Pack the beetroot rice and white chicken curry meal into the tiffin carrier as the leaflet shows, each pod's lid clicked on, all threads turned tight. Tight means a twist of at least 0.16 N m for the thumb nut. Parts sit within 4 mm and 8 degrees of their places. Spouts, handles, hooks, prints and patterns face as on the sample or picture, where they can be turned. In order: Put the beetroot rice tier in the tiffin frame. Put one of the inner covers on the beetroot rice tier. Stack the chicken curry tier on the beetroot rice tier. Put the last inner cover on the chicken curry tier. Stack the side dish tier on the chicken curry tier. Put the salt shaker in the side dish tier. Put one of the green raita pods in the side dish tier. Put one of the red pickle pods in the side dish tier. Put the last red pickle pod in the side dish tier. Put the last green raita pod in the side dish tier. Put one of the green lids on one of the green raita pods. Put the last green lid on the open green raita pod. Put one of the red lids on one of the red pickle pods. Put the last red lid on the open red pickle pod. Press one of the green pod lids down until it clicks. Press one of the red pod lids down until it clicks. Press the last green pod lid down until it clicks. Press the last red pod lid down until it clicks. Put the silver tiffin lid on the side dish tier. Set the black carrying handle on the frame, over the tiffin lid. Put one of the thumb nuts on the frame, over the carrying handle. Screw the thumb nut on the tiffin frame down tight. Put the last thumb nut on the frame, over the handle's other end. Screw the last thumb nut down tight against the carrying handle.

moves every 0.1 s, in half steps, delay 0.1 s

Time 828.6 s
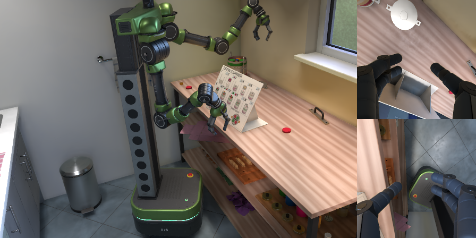C526 R542706637500600500410500456048t500467646i512532646m488532647e472700673 L638640817500600499580500440047t500533645i512468647m488468647e565645810

R500502492500500500500 B514474501
B517468501
B520463500
B522458500
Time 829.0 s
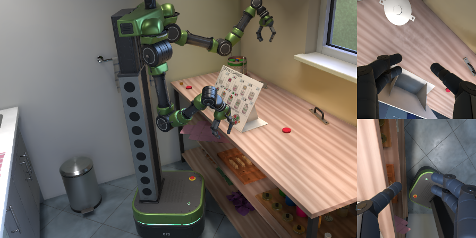C526 R547706625500600500411499455048t500467646i512532646m488532647e476700661 L642640805500600499580500440047t500533645i512468647m488468647e569645798

B525453501
B527448501
B529444500
B530441500
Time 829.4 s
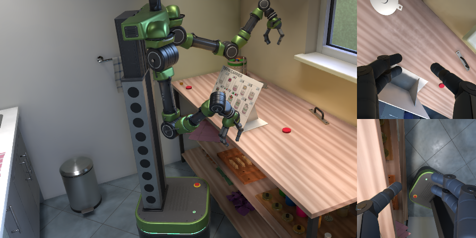C526 R555706604500600499411499455048t500467646i512532646m488532647e484700640 L649640785500600499580500440047t500533645i512468647m488468647e576645777

R498500498 B532439501
B533438501
B533437501
B533436501
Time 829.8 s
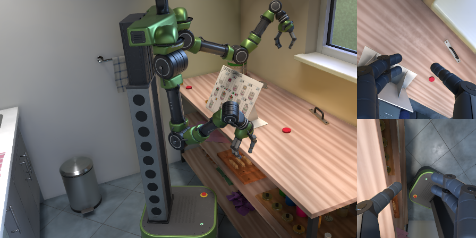C526 R566706576500600500411499455048t500467646i512532646m488532647e494700612 L660640757500600499580500440047t500533645i512468647m488468647e587645750

B533436501
B533438500
B532440500
B531442501
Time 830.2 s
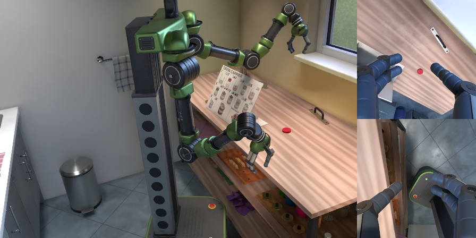C526 R577706547500600500411499455048t500467646i512532646m488532647e505700583 L670640728500600499580500440047t500533645i512468647m488468647e597645721

L498498502 B529445501
B527449501
B524453500
B522458500
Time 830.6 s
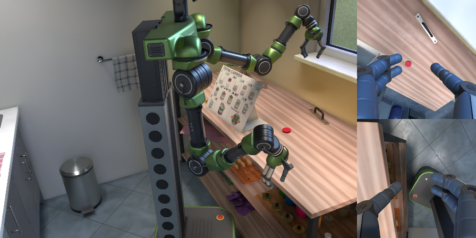C526 R587706522499600500411499455048t500467646i512532646m488532647e515700557 L680640702500600500580500440047t500533645i512468647m488468647e607645696

B519463500
B516469501
B513475501
B510482500
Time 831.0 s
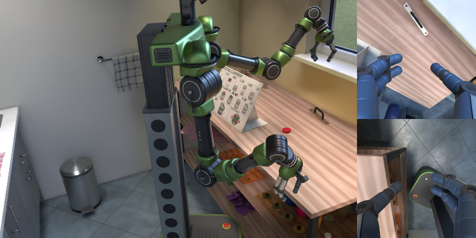C526 R593706504499600500411499455048t500467646i512532646m488532647e522700540 L687640685500600500580500441047t500533645i512468647m488468647e613645678

B506488500
B503494500
hold
hold
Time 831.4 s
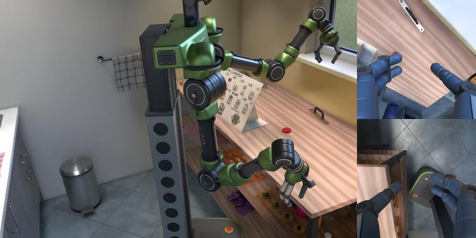C526 R596706498499600500411499455048t500467646i512532646m488532647e524700534 L689640679500600500580500441047t500533645i512468647m488468647e616645672

hold
hold
hold
hold
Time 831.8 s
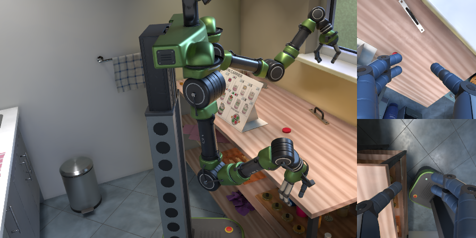C526 R595706499500600500411499455048t500467646i512532646m488532647e524700534 L689640680500600499580500441047t500533645i512468647m488468647e616645672

hold
hold
L488516482500496500500
L478536462500492500500
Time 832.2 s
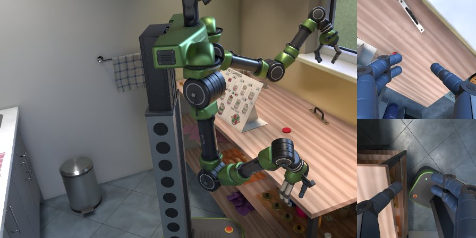C526 R595706499500600500411499455048t500467646i512532646m488532647e524700534 L689640680500600499580500441047t500533645i512468647m488468647e616645672

L463562438500488500500
L452578426500486500500
L442592424500484500500
L437598431500482500500
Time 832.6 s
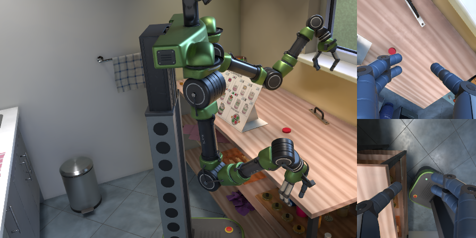C526 R596706499499600500411499455048t500467646i512532646m488532647e524700534 L685648672500600499583500445047t500533645i512468647m488468647e611656666

L434602444500482500500
L430606457500482500500
L425608472500482500500
L422610485500482502500
